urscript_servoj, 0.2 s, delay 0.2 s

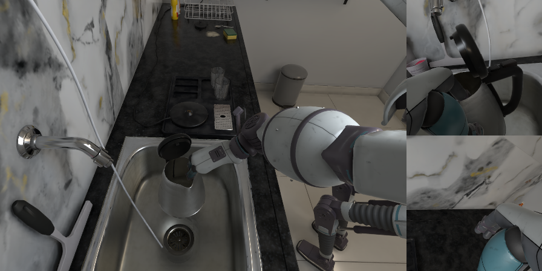R joints 146 10 -82 68 -105 90 -123, 859 119 1277, 0 0 -100, 100 0 0, 119, tips 21 -14 152, 30 130 154, 6 130 155. L joints 50 118 -47 133 38 -59 139, 504 634 895, 32 2 -95, -27 -96 -11, 0, tips 23 -45 152, 30 -64 154, 7 -62 153. Torso joints 349. Camera 201 942 1513, 47 -50 -72, -70 -72 4
servoj([2.5515, 0.1683, -1.4334, 1.1865, -1.8246, 1.5698, -2.1398]) # right
rq_move(0) # right
set_thumb([0.021, -0.014, 0.152]) # right
set_index([0.030, 0.130, 0.154]) # right
set_middle([0.006, 0.130, 0.155]) # right
servoj([0.8746, 2.0630, -0.8182, 2.3187, 0.6554, -1.0327, 2.4245]) # left
rq_move(255) # left
set_thumb([0.023, -0.045, 0.152]) # left
set_index([0.030, -0.064, 0.154]) # left
set_middle([0.007, -0.062, 0.153]) # left
set_torso([0.349])

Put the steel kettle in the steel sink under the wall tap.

servoj([2.5524, 0.1700, -1.4330, 1.1893, -1.8242, 1.5711, -2.1386]) # right
servoj([0.8384, 1.9738, -0.9538, 2.2984, 0.4729, -1.0979, 2.6000]) # left
set_thumb([0.026, -0.077, 0.138]) # left
set_index([0.028, -0.041, 0.143]) # left
set_middle([0.007, -0.052, 0.148]) # left
